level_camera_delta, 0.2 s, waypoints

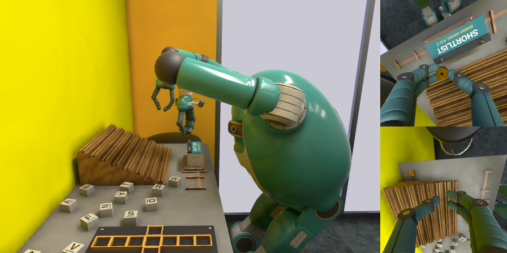R -128 211 1205, -17 99 0, 99 17 1, 11, tips 0 -15 145, 12 13 146, -12 14 146. L -21 286 1069, 0 100 -1, -47 -1 -88, 15, tips 0 15 145, 12 -17 146, -12 -17 146. Base. Camera 414, 0 24 97, 100 1 0

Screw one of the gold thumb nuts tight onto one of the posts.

R500500500t500501500i500499500m500500500 L511509495500500500485t500490496i500507497m500508497 B500500500
